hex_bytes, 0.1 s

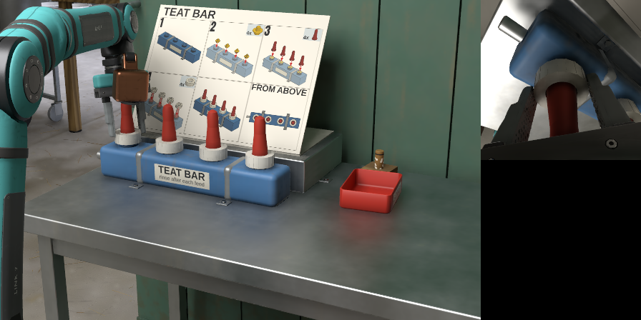R -247 479 1605, 9 97 -22, 91 0 41, 55. Camera 583, 0 32 95, 100 1 0

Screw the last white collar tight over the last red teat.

8018018008137E9860995
